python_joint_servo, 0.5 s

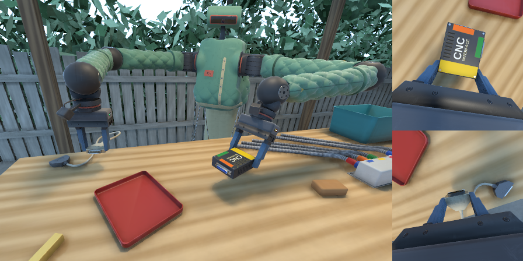R joints 92 25 -97 68 93 -84 13, 982 -131 78, 0 0 -100, 48 -88 0, 54. L joints 89 59 -93 105 79 -60 20, 847 308 83, 39 -22 -89, -48 -87 1, 80. Torso joints 616. Camera 1332 345 349, -86 -34 -37, -38 92 4
right.servo_j([1.602, 0.439, -1.687, 1.179, 1.628, -1.474, 0.235])
right.gripper.move(0.054)
left.servo_j([1.547, 1.028, -1.632, 1.832, 1.380, -1.040, 0.348])
left.gripper.move(0.080)
torso.move(0.616)

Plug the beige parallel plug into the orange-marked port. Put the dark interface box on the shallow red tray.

right.servo_j([1.614, 0.383, -1.670, 1.156, 1.633, -1.501, -0.110])
right.gripper.move(0.044)
left.servo_j([1.552, 0.905, -1.617, 1.685, 1.583, -1.030, -0.079])
left.gripper.move(0.070)
